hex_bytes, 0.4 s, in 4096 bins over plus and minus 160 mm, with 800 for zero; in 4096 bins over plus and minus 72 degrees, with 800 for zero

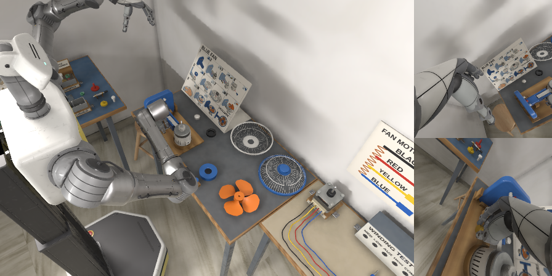R -206 1072 934, 21 98 -5, -40 13 91, 11, tips 16 36 134, 26 66 136, 7 61 135, -12 56 130. L -282 645 1142, 0 100 0, -83 0 -56, 104, tips 9 10 133, 25 -112 135, 7 -113 135, -11 -113 131. Base. Camera 1959, 1 77 63, 100 -1 0

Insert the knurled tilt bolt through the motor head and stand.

7B480C80C800800800FFF800800800800800800800800800800800800800800800800800800000800800800800800800800800800800800800800800800
